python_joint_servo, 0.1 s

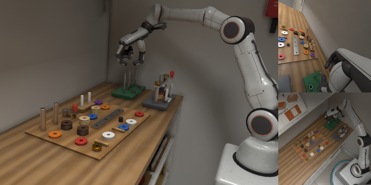R joints 21 25 66 8 90 -97, 695 -106 1029, -1 0 -100, 71 70 -1, 13, tips 24 42 154, 24 92 156, 9 62 105, -14 58 94, -30 56 85. Torso joints 363. Base. Camera 168 930 1276, 39 -87 -31, -90 -43 9
arm.servo_j([0.367, 0.437, 1.144, 0.132, 1.569, -1.688])
arm.gripper.move(0.013)
arm.move_thumb(0.024, 0.042, 0.154)
arm.move_index(0.024, 0.092, 0.156)
arm.move_middle(0.009, 0.062, 0.105)
arm.move_ring(-0.014, 0.058, 0.094)
arm.move_little(-0.030, 0.056, 0.085)
torso.move(0.363)
base.move(0.000, 0.000, 0.000)

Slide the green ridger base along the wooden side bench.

arm.servo_j([0.350, 0.489, 1.116, 0.150, 1.527, -1.672])
